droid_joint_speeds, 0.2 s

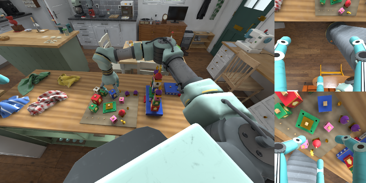R joints 94 19 -100 88 -118 100 -36, 530 -69 207, 0 -2 -100, -29 -96 2, 78, tips 0 -47 147, 41 24 147, -41 23 147. L joints 136 49 -94 104 -109 144 -85, 371 261 532, 0 0 -100, 0 -100 0, 142, tips 0 82 147, 71 -41 147, -71 -41 147. Torso joints 500. Base. Head -26 49. Camera 97 -32 671, 58 -28 -76, -44 -90 0

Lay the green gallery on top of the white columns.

[-0.38, -0.37, -0.05, -0.44, -0.13, -0.32, 0.04, 0.45, 0.000, 0.000, 0.000, 0.000, 0.000, 0.000, 0.000, 0.000, 0.000, 0.00, 0.00, 0.00, 0.00, 0.00, 0.00, 0.00, 0.00, 0.000, 0.000, 0.000, 0.000, 0.000, 0.000, 0.000, 0.000, 0.000, 0.000, 0.000, 0.000, 0.00, 0.00, 0.00]
